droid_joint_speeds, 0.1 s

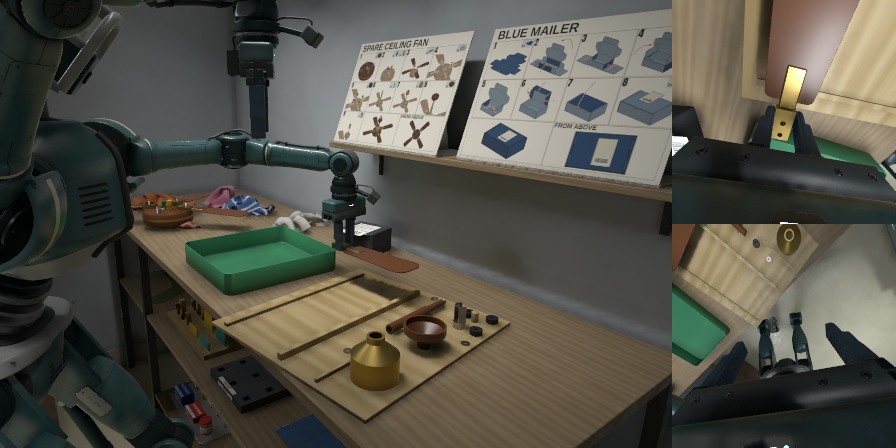R joints 150 21 -119 83 -36 97 -129, 405 -99 423, 0 0 -100, 0 -100 0, 110. L joints 91 38 -95 64 92 -86 153, 587 290 102, 1 0 -100, -80 -60 -1, 25. Torso joints 354. Base. Camera 443 -871 477, 10 96 -26, 99 -10 1

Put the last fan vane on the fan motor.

[0.00, 0.00, 0.00, 0.00, 0.00, 0.00, 0.00, 0.00, 0.16, 0.82, 0.07, 0.97, -0.05, -0.16, -0.08, 1.00, 0.001, 0.000, 0.000, 0.00]
